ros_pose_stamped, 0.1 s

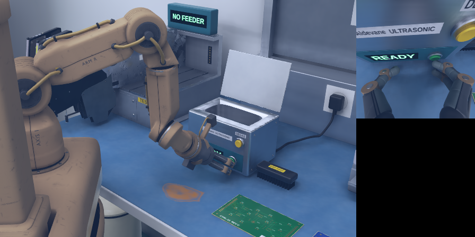R 245 -369 904, 54 -54 -64, -71 -71 0, 58, tips 0 -36 114, 10 36 115, -10 37 116. Camera -677 -239 1436, 91 -4 -41, -4 -100 0
pose: {position: {x: 0.2452, y: -0.3688, z: 0.9040}, orientation: {x: 0.837, y: -0.347, z: 0.391, w: 0.160}}
gripper: {position: 0.0579}
thumb: {thumb_x: 0.0000, thumb_y: -0.0362, thumb_z: 0.1142}
index: {index_x: 0.0097, index_y: 0.0355, index_z: 0.1151}
middle: {middle_x: -0.0097, middle_y: 0.0366, middle_z: 0.1155}

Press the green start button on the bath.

pose: {position: {x: 0.2332, y: -0.3568, z: 0.9121}, orientation: {x: 0.838, y: -0.345, z: 0.391, w: 0.160}}
gripper: {position: 0.0835}
thumb: {thumb_x: 0.0000, thumb_y: -0.0522, thumb_z: 0.1222}
index: {index_x: 0.0097, index_y: 0.0535, index_z: 0.1251}
middle: {middle_x: -0.0097, middle_y: 0.0486, middle_z: 0.1225}
